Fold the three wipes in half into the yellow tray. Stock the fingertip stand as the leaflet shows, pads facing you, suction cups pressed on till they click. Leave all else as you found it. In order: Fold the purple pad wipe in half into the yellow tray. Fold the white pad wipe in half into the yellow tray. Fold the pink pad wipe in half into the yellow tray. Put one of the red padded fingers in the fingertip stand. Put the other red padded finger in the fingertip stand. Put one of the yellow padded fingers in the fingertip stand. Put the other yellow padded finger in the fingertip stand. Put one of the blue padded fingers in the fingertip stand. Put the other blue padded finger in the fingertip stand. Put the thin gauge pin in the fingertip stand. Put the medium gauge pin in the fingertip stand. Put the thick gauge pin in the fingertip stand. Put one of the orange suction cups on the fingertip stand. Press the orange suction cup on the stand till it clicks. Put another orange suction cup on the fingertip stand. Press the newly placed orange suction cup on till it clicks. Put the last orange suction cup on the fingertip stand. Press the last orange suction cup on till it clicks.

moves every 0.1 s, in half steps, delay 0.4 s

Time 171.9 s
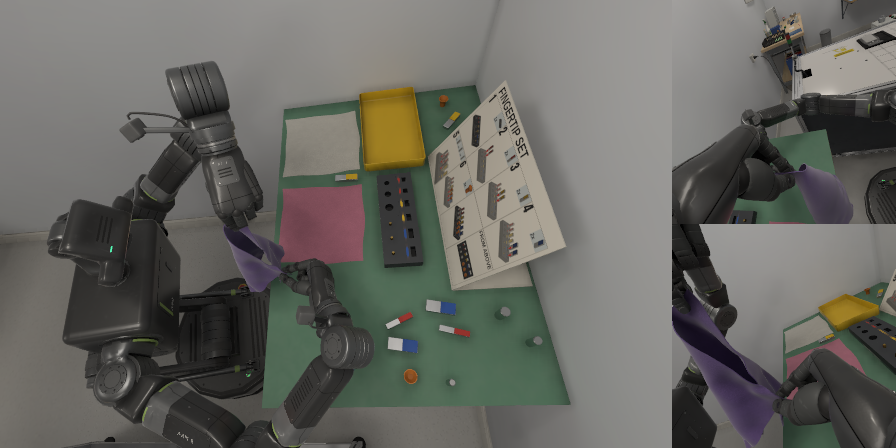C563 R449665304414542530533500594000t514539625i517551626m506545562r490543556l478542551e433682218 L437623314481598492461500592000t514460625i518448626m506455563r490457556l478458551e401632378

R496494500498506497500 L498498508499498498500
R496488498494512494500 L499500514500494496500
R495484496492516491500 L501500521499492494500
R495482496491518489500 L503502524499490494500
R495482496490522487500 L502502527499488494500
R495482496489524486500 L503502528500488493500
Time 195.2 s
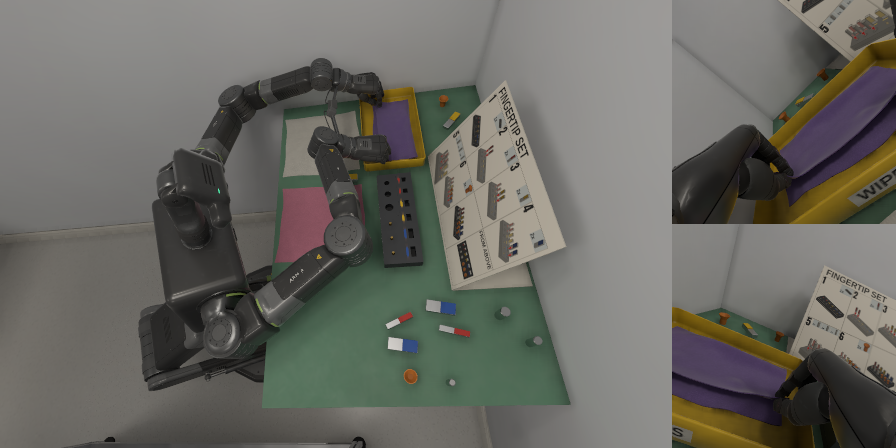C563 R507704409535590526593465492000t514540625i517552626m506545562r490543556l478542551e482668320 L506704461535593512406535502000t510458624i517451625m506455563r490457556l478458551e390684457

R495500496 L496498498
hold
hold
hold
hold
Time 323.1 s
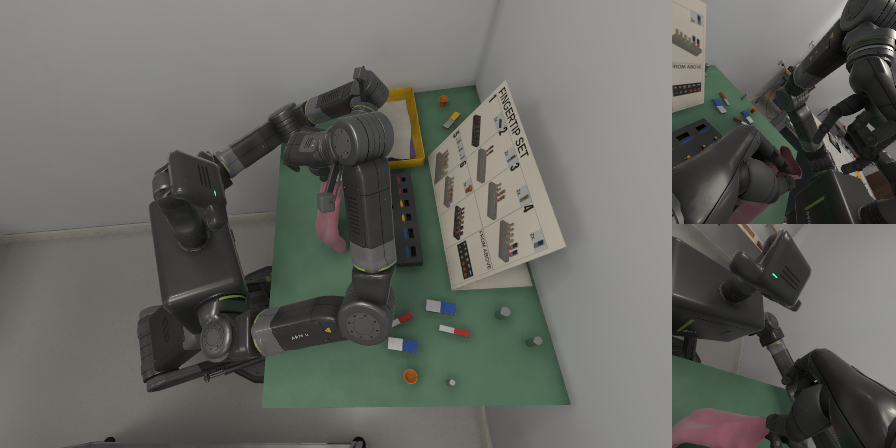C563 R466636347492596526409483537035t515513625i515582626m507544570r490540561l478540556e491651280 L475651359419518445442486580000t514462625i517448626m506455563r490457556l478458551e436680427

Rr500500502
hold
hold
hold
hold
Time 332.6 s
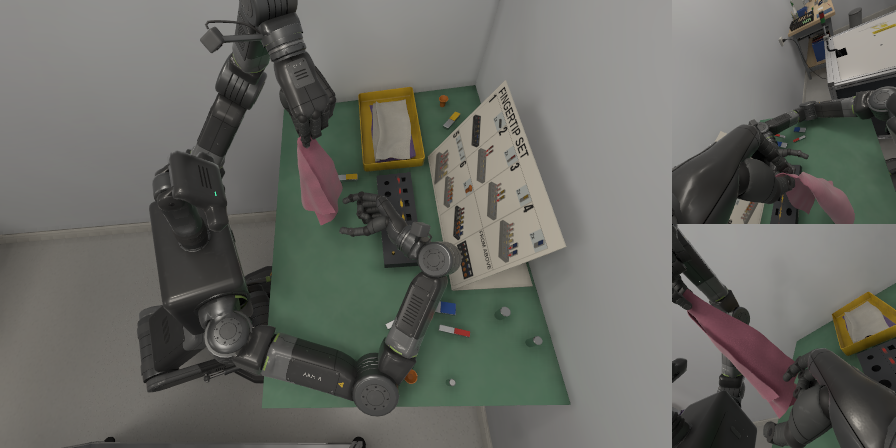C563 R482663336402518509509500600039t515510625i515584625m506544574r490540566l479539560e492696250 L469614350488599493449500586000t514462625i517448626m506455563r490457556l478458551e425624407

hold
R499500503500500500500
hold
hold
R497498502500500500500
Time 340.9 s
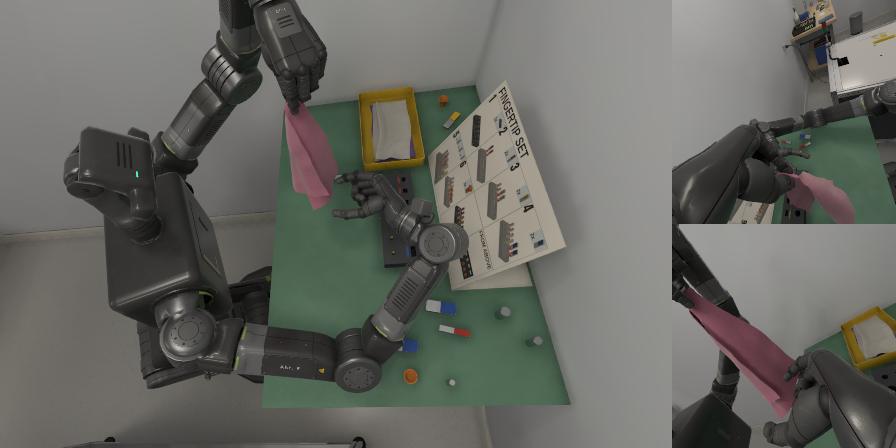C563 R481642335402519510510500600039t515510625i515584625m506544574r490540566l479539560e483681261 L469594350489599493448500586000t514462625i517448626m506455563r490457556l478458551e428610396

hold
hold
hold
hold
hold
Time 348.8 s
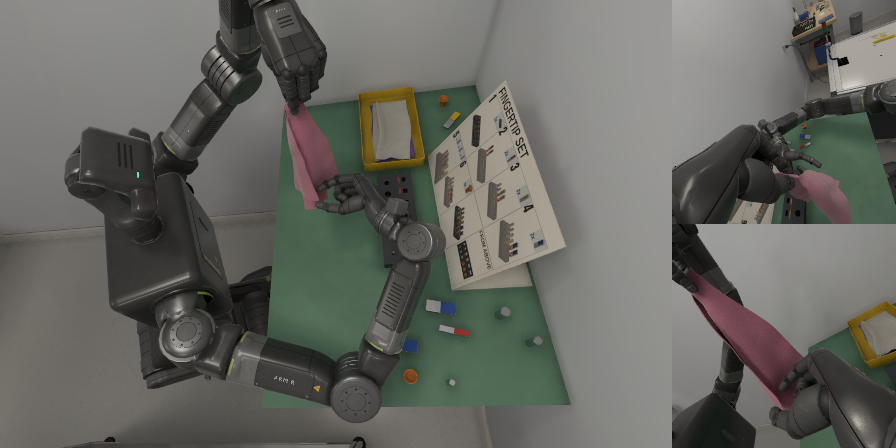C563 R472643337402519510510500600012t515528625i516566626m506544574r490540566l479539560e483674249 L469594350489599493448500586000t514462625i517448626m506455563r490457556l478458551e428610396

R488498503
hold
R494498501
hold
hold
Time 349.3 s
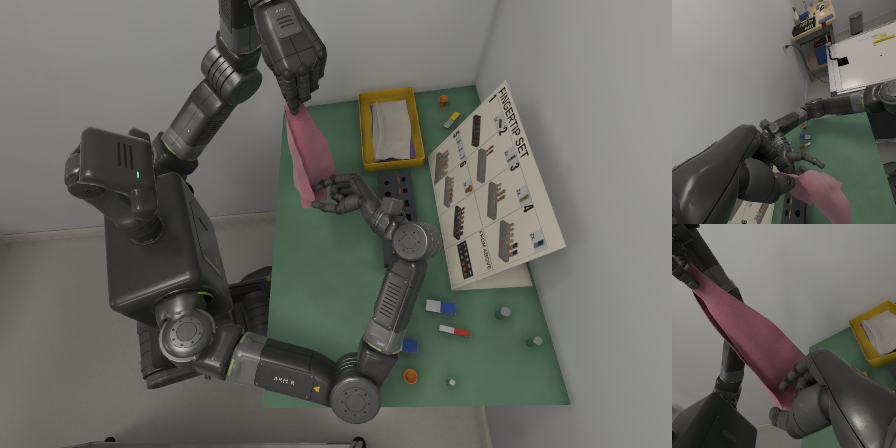C563 R470643337402519509510500600012t515528625i516566626m506544574r490540566l479539560e483674249 L469594350489599493448500586000t514462625i517448626m506455563r490457556l478458551e428610396

R497498502
hold
hold
hold
hold
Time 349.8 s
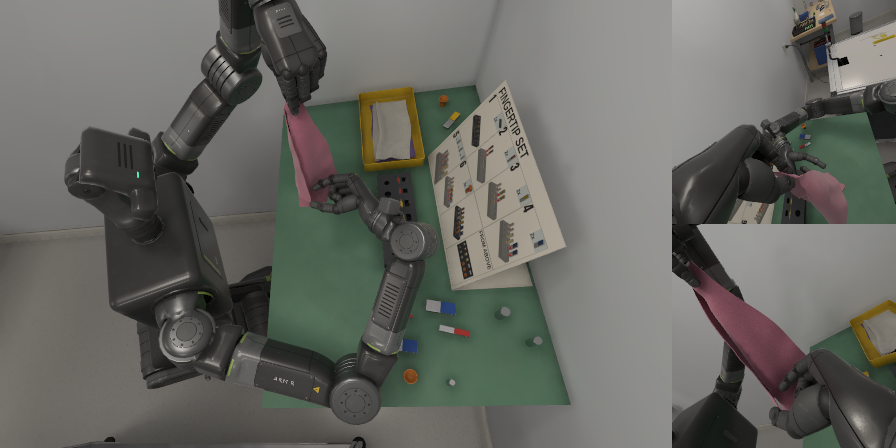C563 R469643337402519510510500600012t515528625i516566626m506544574r490540566l479539560e483675249 L469594350489599493448500586000t514462625i517448626m506455563r490457556l478458551e428610396

hold
hold
hold
hold
hold
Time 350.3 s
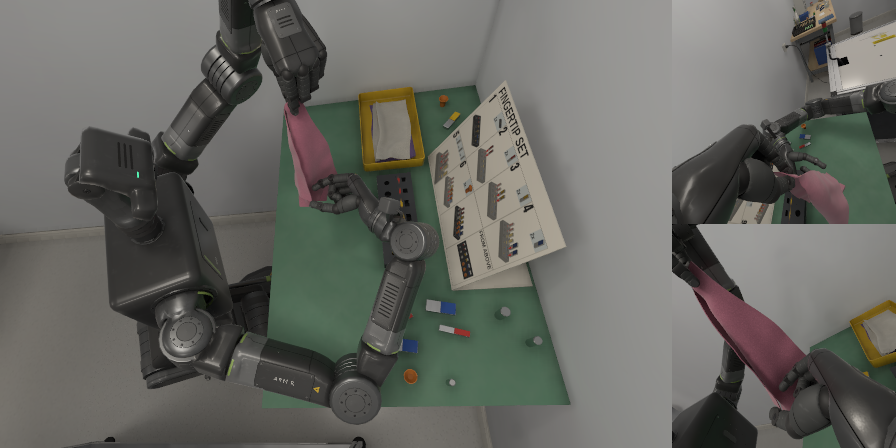C563 R469643337402519510510500600012t515528625i516566626m506544574r490540566l479539560e483675249 L469594350489599493448500586000t514462625i517448626m506455563r490457556l478458551e428610396

hold
hold
hold
hold
hold
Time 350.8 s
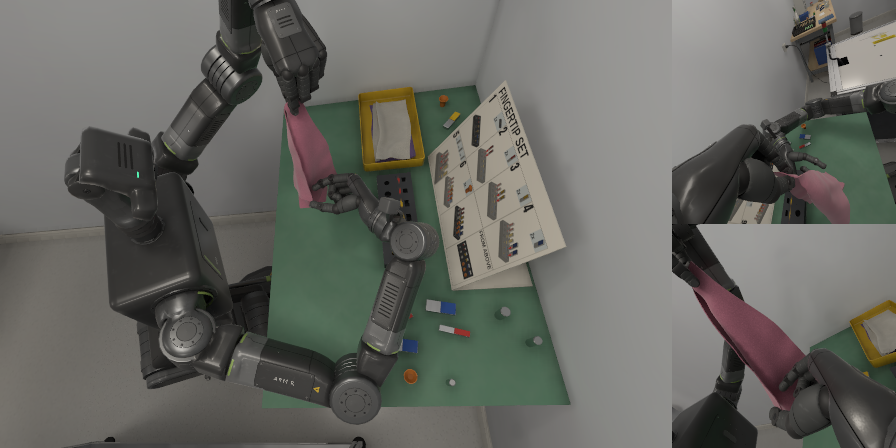C563 R469643337402519510510500600012t515528625i516566626m506544574r490540566l479539560e483675249 L469594350489599493448500586000t514462625i517448626m506455563r490457556l478458551e428610396

hold
hold
R491498501
R486498499
R481498500
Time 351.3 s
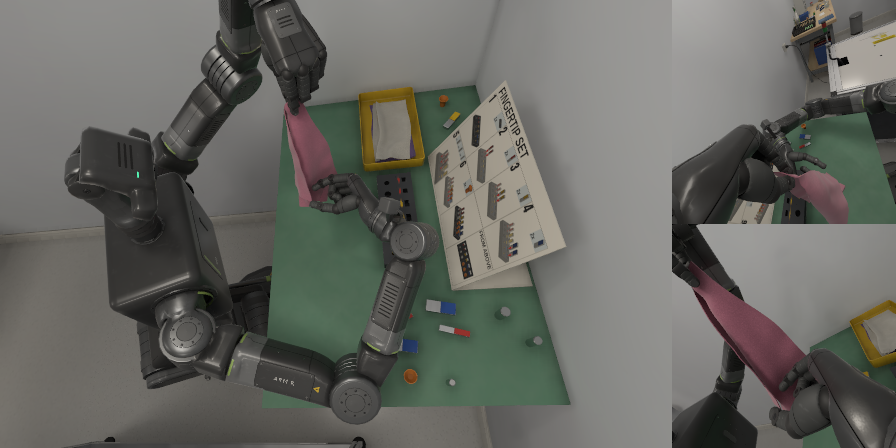C563 R469643337402519510510500600012t515528625i516566626m506544574r490540566l479539560e483675249 L469594350489599493448500586000t514462625i517448626m506455563r490457556l478458551e428610396

R479498501
R480498502
R481498500
R481498500
R481498500
hold
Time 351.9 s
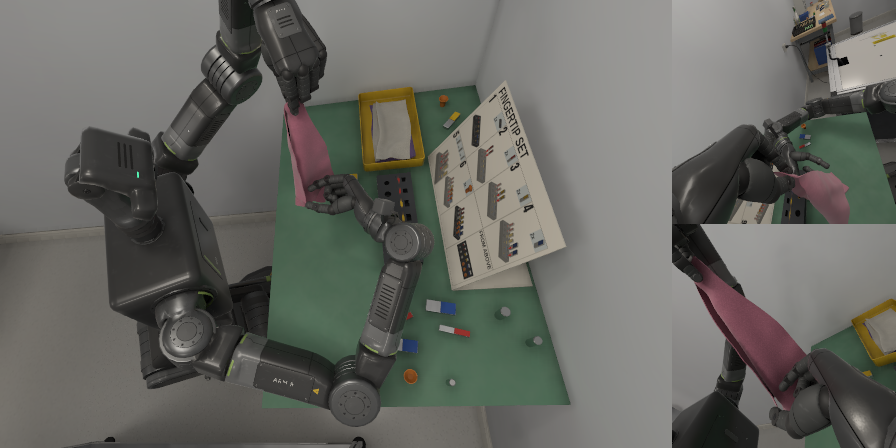C563 R467643337402519510510500600012t515528625i516566626m506544574r490540566l479539560e483675248 L469594350489599493448500586000t514462625i517448626m506455563r490457556l478458551e428610396

hold
hold
hold
hold
hold
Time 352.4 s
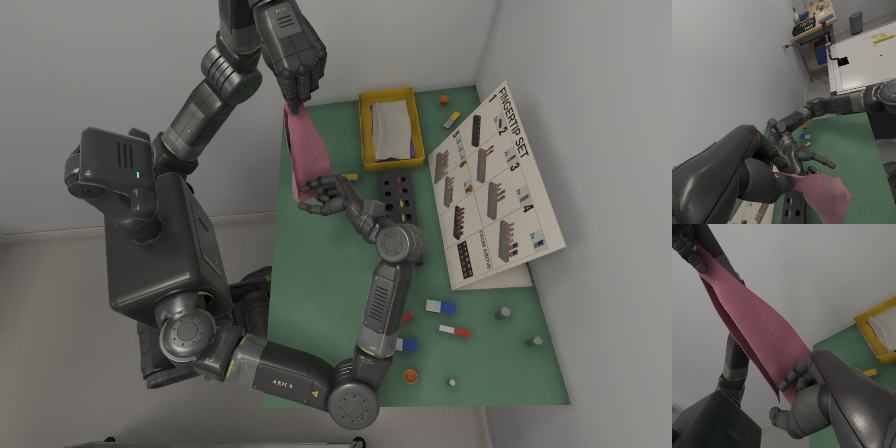C563 R463643337402519510510500600012t515528625i516566626m506544574r490540566l479539560e482676246 L469594350489599493448500586000t514462625i517448626m506455563r490457556l478458551e428610396

hold
hold
L497498502500494500500
L497498502500488500500e496498512
L497498502500484500500e487494522
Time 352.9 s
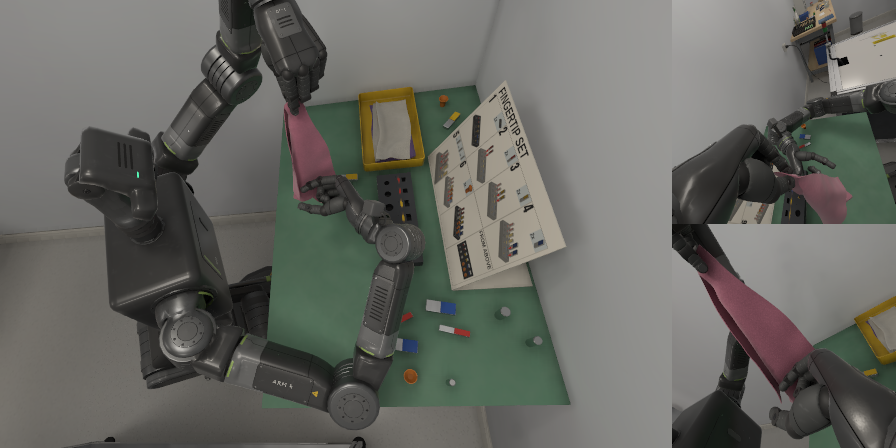C563 R463643337402519510510500600012t515528625i516566626m506544574r490540566l479539560e482676246 L469594350489599493448500586000t514462625i517448626m506455563r490457556l478458551e428610396

L495498503500480500500
L495498503500478500500e482490525
L497498502500476500500e478486525
L497498502500474500500e474484527
L497498502499474498500e474486527
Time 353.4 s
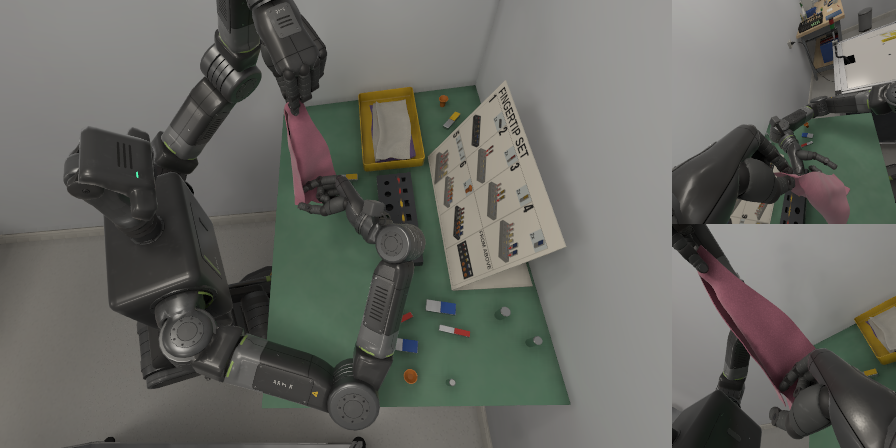C563 R463643337402519510510500600012t515528625i516566626m506544574r490540566l479539560e482676246 L469594350489599493443500582000t514462625i517448626m506455563r490457556l478458551e427609398

L496496500499476498500e476484522
L497498502498478501500e475484517
L497498502500480500500
L497498502500482500500e481488511
L497496502499484498500
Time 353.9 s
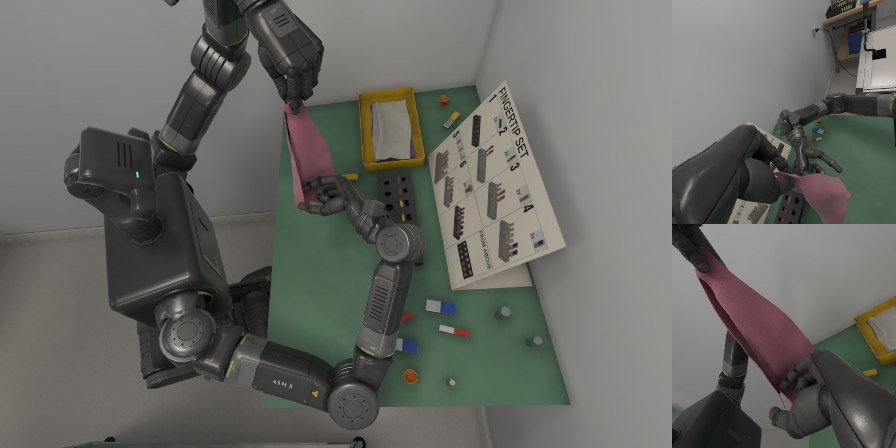C563 R463643337402519510510500600012t515528625i516566626m506544574r490540566l479539560e482676246 L469594350490599491428499569000t513462625i517448626m506455563r490457556l478458551e422606404

L496498500500486500500
L496498500500488500500
L497498502500488500500
L497498502500490500500
L497498502500494500500
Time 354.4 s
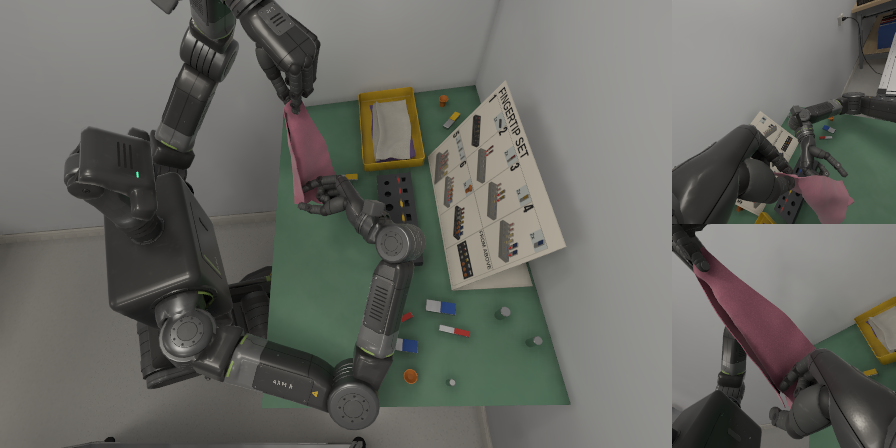C563 R463643337402519510510500600012t515528625i516566626m506544574r490540566l479539560e482676246 L469593350492599489417500556000t513462625i517448626m506455563r490457556l478458551e417603407

L496498500500496500500
hold
hold
hold
hold
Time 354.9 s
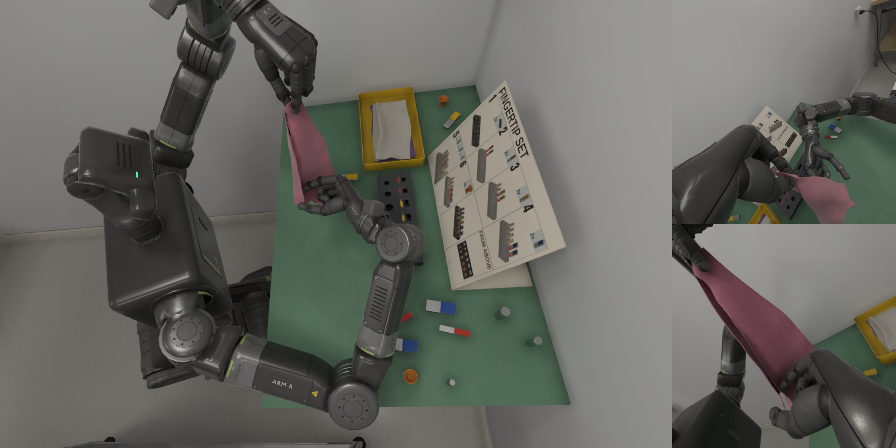C563 R463643337402519510510500600012t515528625i516566626m506544574r490540566l479539560e482676246 L469594350493599488413499549000t513462625i517448626m506455563r490457556l478458551e416602408

hold
hold
hold
hold
hold
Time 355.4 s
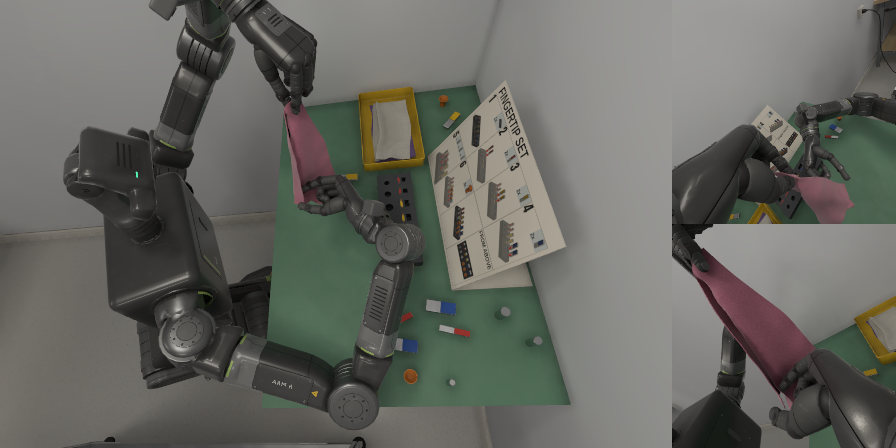C563 R463643337402519510510500600012t515528625i516566626m506544574r490540566l479539560e482676246 L469594350493599488412499548000t513462625i517448626m506455563r490457556l478458551e416602408

hold
R495498499500506500500
R492498498500512500500
R491498496499518498500
R490498494499522498500
R490498494500526500500
R487498494500528500500
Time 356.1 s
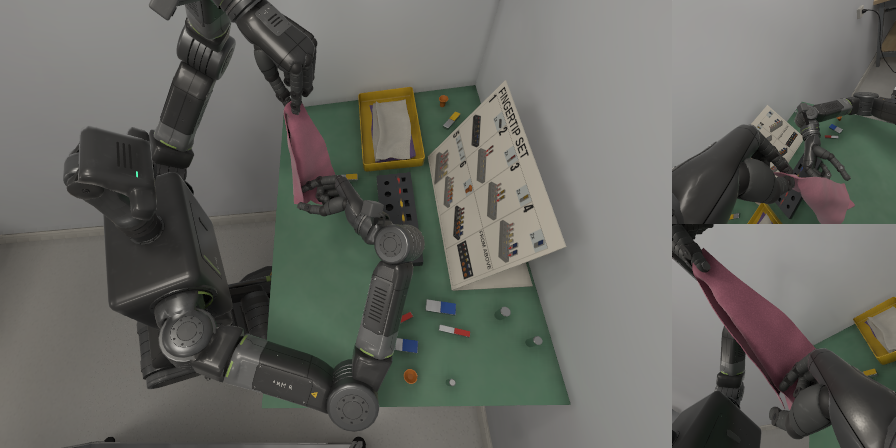C563 R463643337402519512512500599012t515528625i516566626m506544574r490540566l479539560e482676246 L469594350493599488412499548000t513462625i517448626m506455563r490457556l478458551e416602408

R486500497500526500500
R488498496500524500500
R489498497500522500500
R489498497500522500500
R489500497500518500500
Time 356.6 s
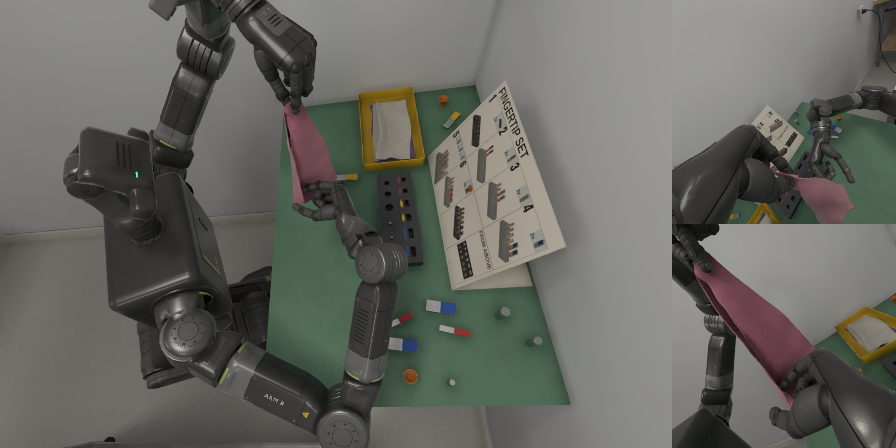C563 R461643336407519531531500595012t515528625i516566626m506544574r490540566l479539560e478675235 L469594350493599488412499548000t513462625i517448626m506455563r490457556l478458551e416602408

R491498496500516500500
R492498498500514500500
R492498498500512500500
R493498500500510500500
R495498499500508500500
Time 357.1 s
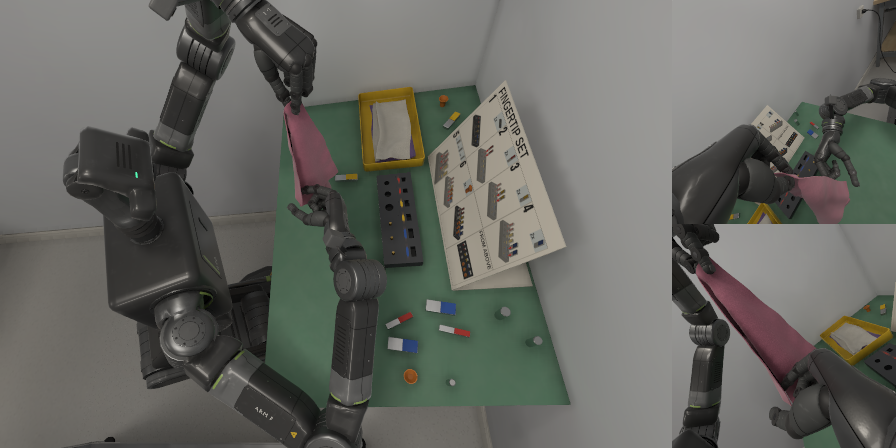C563 R459643335414519546547500588012t515528625i516566626m506544574r490540566l479539560e473673226 L469594350493599488412499548000t513462625i517448626m506455563r490457556l478458551e416602408

R496498500
hold
hold
hold
hold
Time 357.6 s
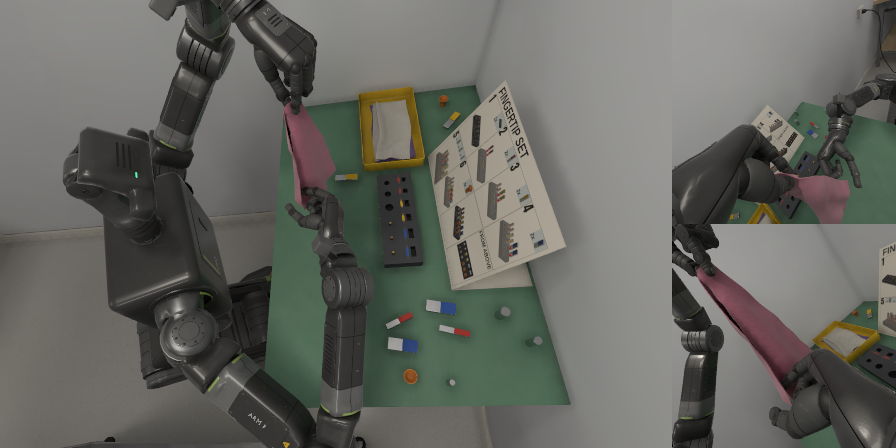C563 R458643335418519554555500584012t515528625i516566626m506544574r490540566l479539560e470671221 L469594350493599488412499548000t513462625i517448626m506455563r490457556l478458551e416602408

hold
hold
R498498504t500504500i500495500
Rt500506500i500494500
R500498504t500506500i500493500
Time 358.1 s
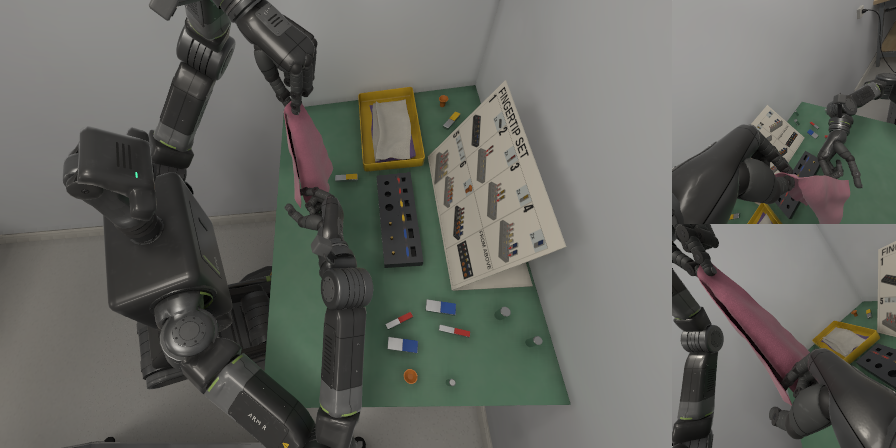C563 R458643335418519554555500583012t515528625i516566626m506544574r490540566l479539560e470671220 L469594350493599488412499548000t513462625i517448626m506455563r490457556l478458551e416602408

Rt500505500i501493500
R499498503t500505500i501493500
R498498504t500505500i501493500
R499498503t500505500i501493499
R499498503t500505500i501493498
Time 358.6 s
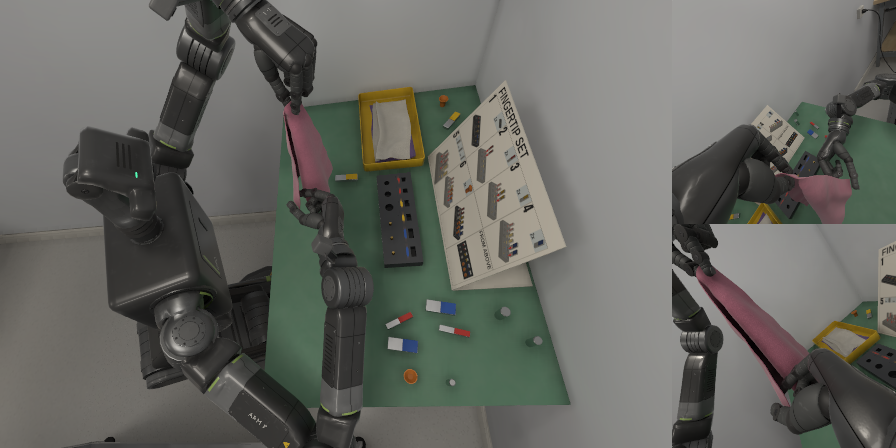C563 R459643336418519554555500583003t515533625i516560626m506544574r490540566l479539560e470671221 L469594350493599488412499548000t513462625i517448626m506455563r490457556l478458551e416602408

Rt500507499i501494498
Rt500509499
Rt501507497i501493498r500500499
Rt501512496i501488496m500500497r500500497l500500498
Rt502516494i503483494l501500497
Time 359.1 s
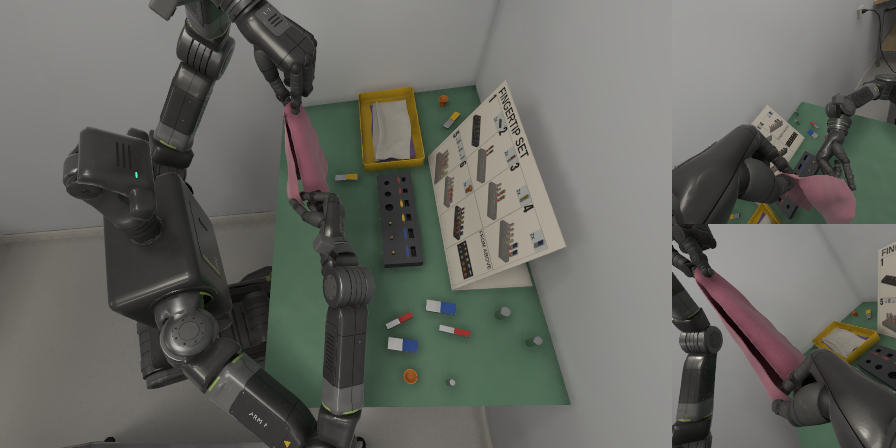C563 R459643336418519554555500583000t515538626i517553626m506544574r490540566l479539560e471671221 L469594350493599488412499548000t513462625i517448626m506455563r490457556l478458551e416602408

Rm500500497r500500497
Ri501485494m500500497r500500497l501501497
Rm500500497r500500497
Rm500500497r500500497l500500498
Rt503517494i503485494m500500497r500500497l500500498
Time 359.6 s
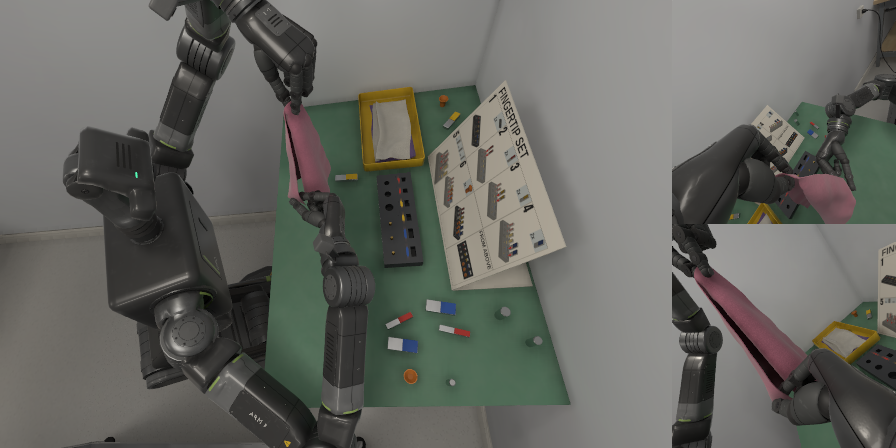C563 R459643336418519554555500583000t516538626i522551626m506544571r490540563l479539557e471671221 L469594350493599488412499548000t513462625i517448626m506455563r490457556l478458551e416602408

Rm500500497l500500498
Rm500500497r500501497l500501498
Rm500500497l500501498
Rm500501498
Rr499501499l500501499
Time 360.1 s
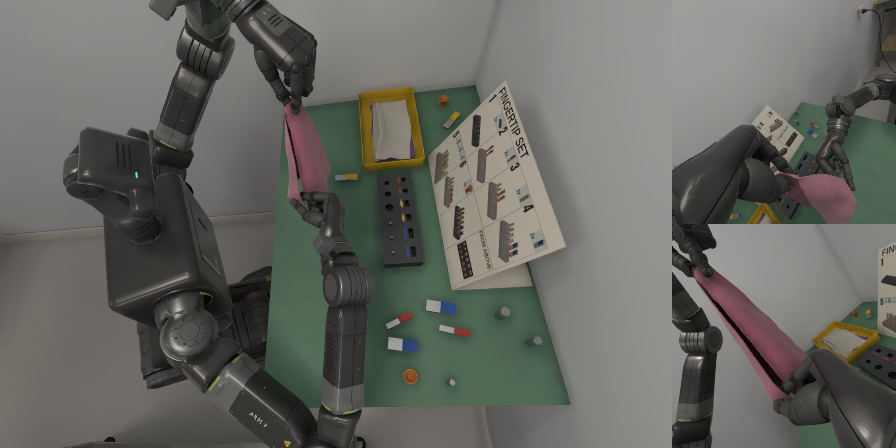C563 R459643336418519554555500583000t514539625i518552626m506544567r490540559l479540554e471671221 L469594350493599488412499548000t513462625i517448626m506455563r490457556l478458551e416602408

Rm500501499
Rr499502499
hold
hold
hold
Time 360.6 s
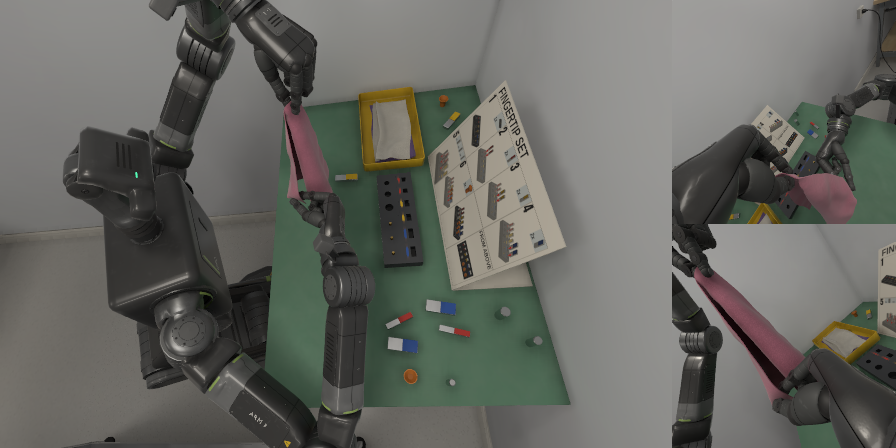C563 R459643336418519554555500583000t515539625i520552626m506545563r490542556l478541551e471671221 L469594350493599488412499548000t513462625i517448626m506455563r490457556l478458551e416602408

hold
hold
hold
hold
hold
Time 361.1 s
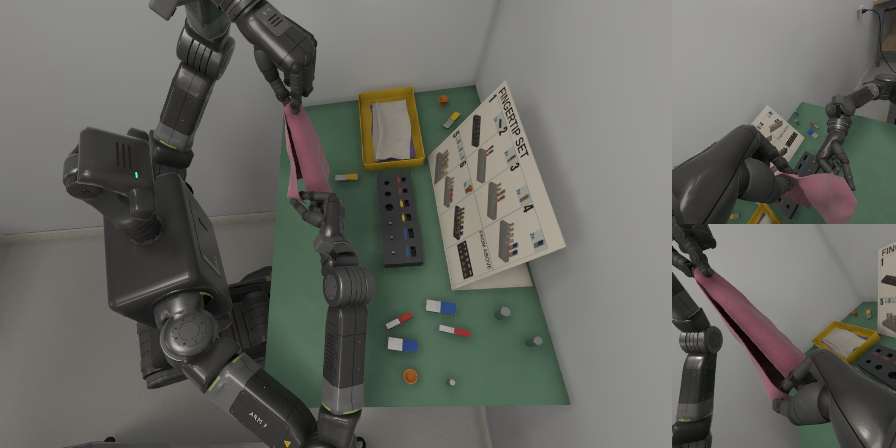C563 R459643336418519554555500583000t515539625i520552626m506545563r490543556l478541551e471671221 L469594350493599488412499548000t513462625i517448626m506455563r490457556l478458551e416602408

hold
hold
R498492504497504495500 L498500513501498497500
R500488507493510492500 L497504523502496496500
R501484509489516490500e502458492 L497506534503494493500
R501482509489518490500e501454490 L496508537503494493500
